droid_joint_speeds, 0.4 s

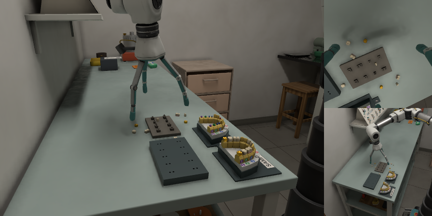R joints 93 34 -105 87 -89 87 11, 524 -145 75, -8 -15 -98, -74 -66 17, 175, tips 0 -97 200, 84 48 200, -84 49 199. Torso joints 403. Base. Camera 606 518 311, -15 -92 -36, -99 16 -1

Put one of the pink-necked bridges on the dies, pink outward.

[-0.05, -0.02, 0.07, -0.07, 0.06, -0.16, 1.58, 0.00, 0.000, 0.000, 0.000, 0.000, 0.000, 0.000, 0.000, 0.000, 0.000, 0.000, 0.000, 0.000, 0.000]
